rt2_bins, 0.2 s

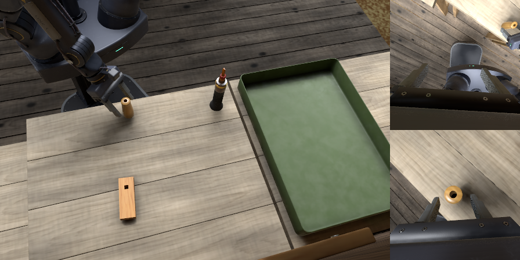R 433 -82 50, 46 20 -87, 41 -91 0, 64. L 325 192 356, 0 0 -100, 0 -100 0, 110. Base. Camera 968 -290 904, -33 34 -88, 64 77 6

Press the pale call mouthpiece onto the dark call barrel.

0 135 131 115 128 128 128 108 128 128 128 128 128 128 0 128 128 128
